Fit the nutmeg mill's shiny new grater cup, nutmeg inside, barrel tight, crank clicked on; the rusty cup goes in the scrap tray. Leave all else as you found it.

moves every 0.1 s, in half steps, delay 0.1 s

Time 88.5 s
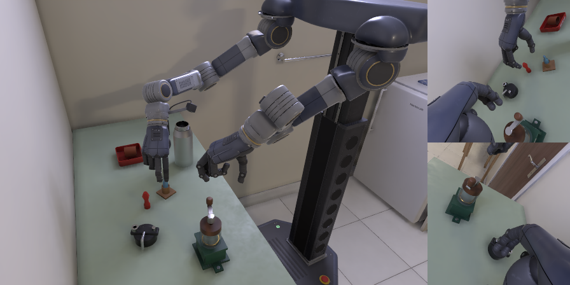C532 R467643432500600500505500400054t515512624i524581625m506582626r490540566l479539560e496603527 L510619397499600500599500485068t515495624i524412625m506412625r490460566l479461559e550612449

done
